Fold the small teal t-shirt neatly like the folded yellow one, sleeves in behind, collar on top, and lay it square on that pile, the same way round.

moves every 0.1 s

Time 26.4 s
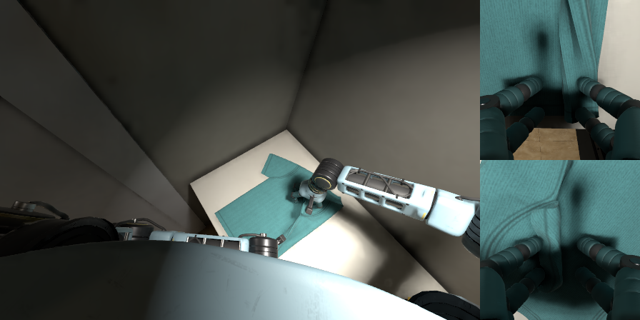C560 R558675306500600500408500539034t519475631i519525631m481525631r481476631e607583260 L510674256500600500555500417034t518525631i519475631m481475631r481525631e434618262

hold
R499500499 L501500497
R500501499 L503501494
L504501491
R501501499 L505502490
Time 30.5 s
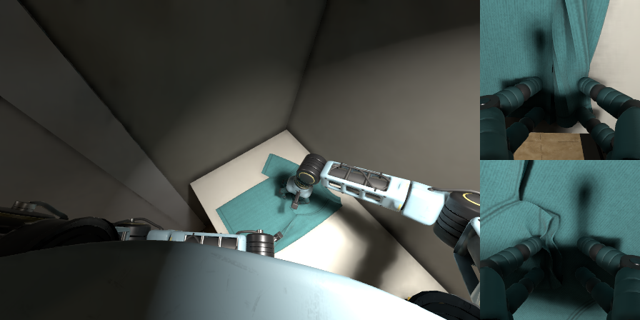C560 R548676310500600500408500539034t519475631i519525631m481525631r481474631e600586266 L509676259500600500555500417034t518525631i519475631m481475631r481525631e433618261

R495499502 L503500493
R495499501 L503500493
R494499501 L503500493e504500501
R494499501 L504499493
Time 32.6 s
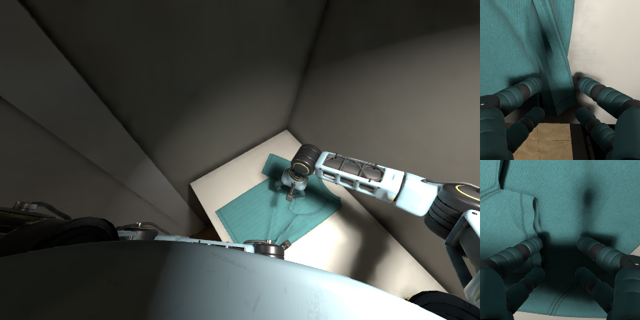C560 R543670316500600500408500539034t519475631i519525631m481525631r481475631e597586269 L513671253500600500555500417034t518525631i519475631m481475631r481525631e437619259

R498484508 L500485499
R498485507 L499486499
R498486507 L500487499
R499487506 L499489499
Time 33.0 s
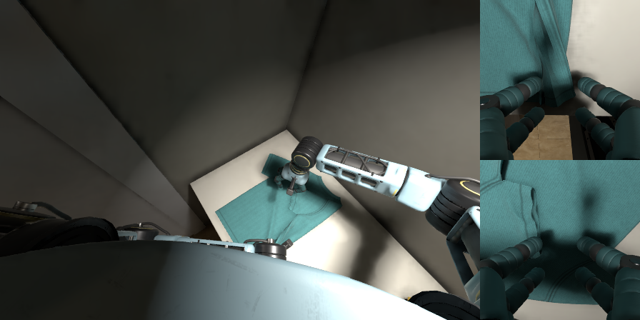C560 R543665318500600500408500539034t519475631i519525631m481525631r481475631e597584271 L513667253500600500555500417034t518525631i519475631m481475631r481525631e437619259

R499489505 L499491499
R499493503 L499494499
hold
hold
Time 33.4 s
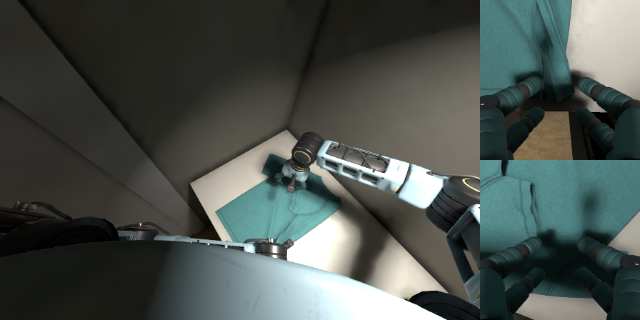C560 R543663319500600500408500539034t519475631i519525631m481525631r481475631e597583271 L513665252500600500555500417034t518525631i519475631m481475631r481525631e437619259

hold
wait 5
L499503494500497499500
R499499500 L498507489500495499500e498501496
L497510485500493500500
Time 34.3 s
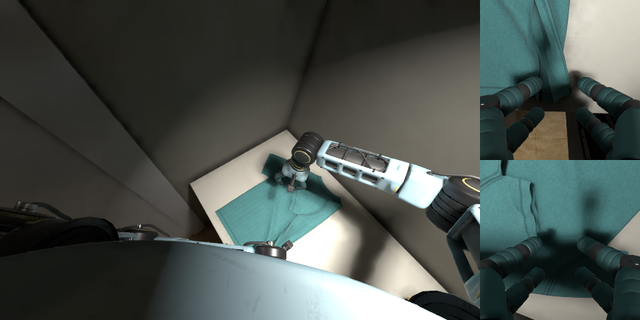C560 R543663320500600500408500539034t519475631i519525631m481525631r481475631e597583271 L513666251500600500558500419034t518525631i519475631m481475631r481525631e437619258

L496511483500493500500
L496511483500493500500
R499500499 L496511483500493500500
L496511483500492500500
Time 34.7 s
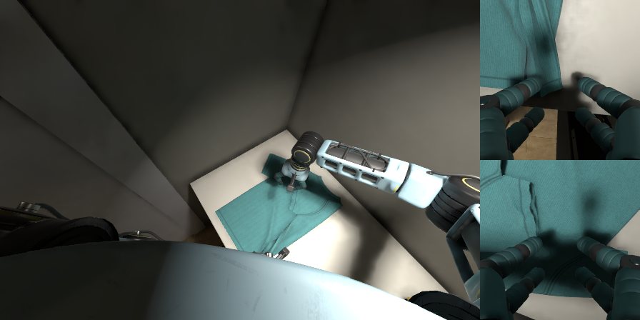C560 R543663320500600500408500539034t519475631i519525631m481525631r481475631e597583272 L512670245500600500565500424034t518525631i519475631m481475631r481525631e436619255

L497510484500493500500
L498509488500495500500
L498508493
L499508497
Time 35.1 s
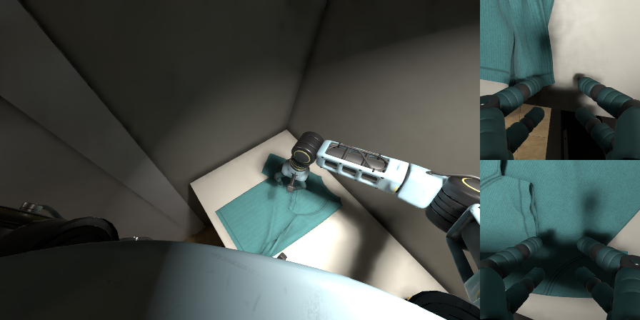C560 R543663320500600500408500539034t519475631i519525631m481525631r481475631e597583272 L511673242500600500569500427034t518525631i519475631m481475631r481525631e436619252

L499507499
L499507499
L499507499
L499507499
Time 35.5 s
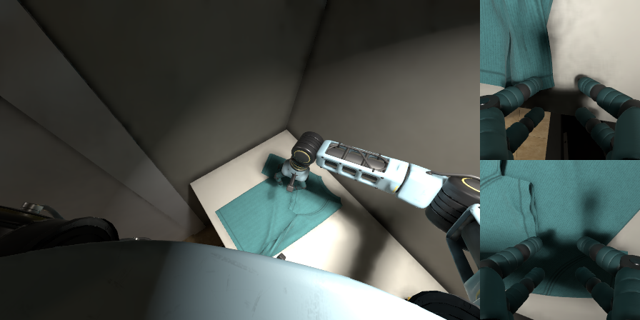C560 R543663320500600500408500539034t519475631i519525631m481525631r481475631e597583272 L511675242500600500569500428034t518525631i519475631m481475631r481525631e435619251

L499507499
L500506500
L500506499
L501504498
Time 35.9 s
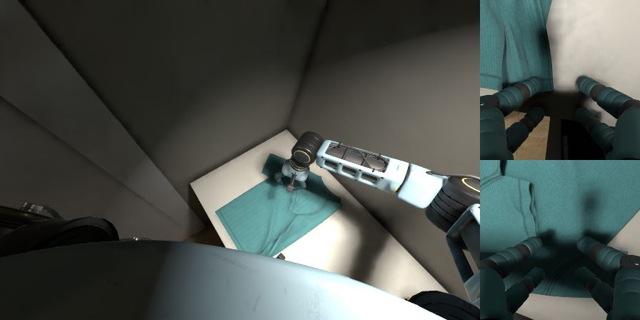C560 R543663320500600500408500539034t519475631i519525631m481525631r481475631e597583272 L511677242500600500569500428034t518525631i519474631m481475631r481525631e436620251

L502503496
L504502495i500501500
L504502495
L505502494i500503500
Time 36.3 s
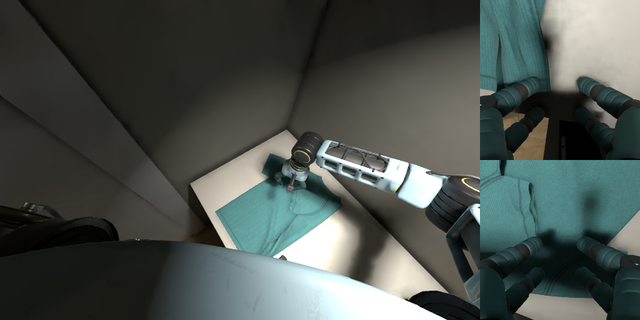C560 R543663320500600500408500539034t519475631i519525631m481525631r481475631e597583272 L512677241500600501569501428036t518525631i519473631m481475631r481525631e437620251

L505502494
L505502494i500504500
L504501494e504500502
L504501494
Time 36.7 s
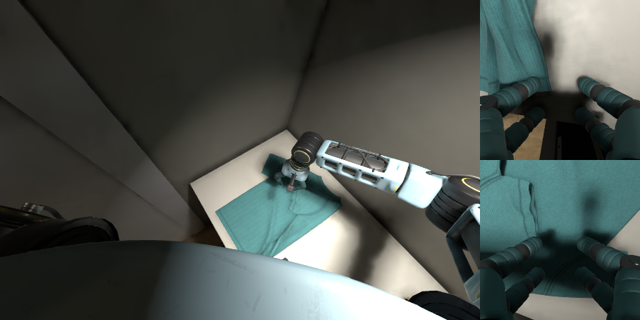C560 R543663320500600500408500539034t519475631i519525631m481525631r481475631e597583272 L514678239500600501569501428036t518525631i519473631m481475631r481525631e438620250

L505501495i500505500
L505501494
L504501494
hold
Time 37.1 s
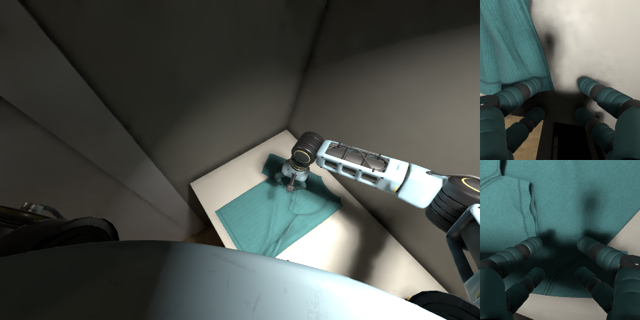C560 R543663320500600500408500539034t519475631i519525631m481525631r481475631e597583272 L515678238500600501569501428034t518525631i519475631m481475631r481525631e440620250

L501501497
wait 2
Lt500499499m500502499r500498499
Lt500495498i500507498m500507498r500493498
Lt500496500i500504500m500504500r500496500
Lt500494498i500510497m500510497r500490497
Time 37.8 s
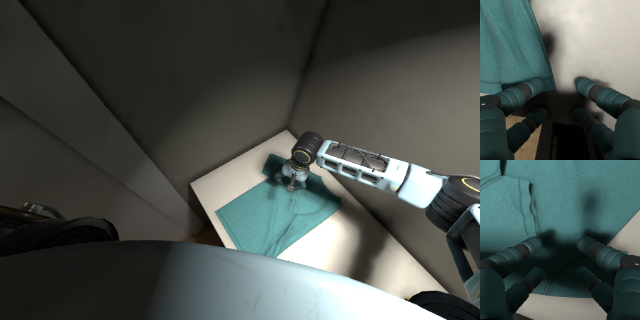C560 R543663320500600500408500539034t519475631i519525631m481525631r481475631e597583272 L516678237500600501569501428027t518522630i519479630m481479630r481521630e440620250

Lt500499501i500500501m500500501r500500501
Lt500495498i500510497m500510497r500490497
Lt500502501i500497501m500496501r500503501
Lm500498501r500502501
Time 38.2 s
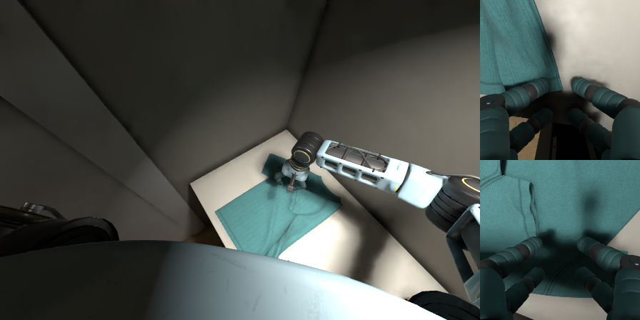C560 R543663320500600500408500539034t519475631i519525631m481525631r481475631e597583272 L516678237500600500569500427018t518518630i519484629m481485629r481515629e440620250

Lt500499500i500501500m500501500r500499500
Lt500497501i500501501m500500501r500500501
Lt500494499i500509498m500510497r500490497
Lt500499501i500500501m500500501r500500501
